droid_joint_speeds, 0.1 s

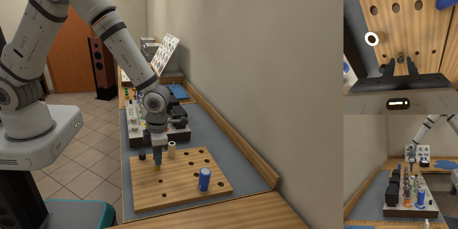R joints 10 34 112 0 34 -25, 544 -88 75, 0 0 -100, 26 -97 0, 32. Torso joints 507. Base. Camera 589 -606 532, 0 88 -48, 100 2 3

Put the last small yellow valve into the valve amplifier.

[0.00, 0.11, -0.01, 0.00, -0.11, 0.01, 0.71, 0.000, 0.000, 0.000, 0.00]
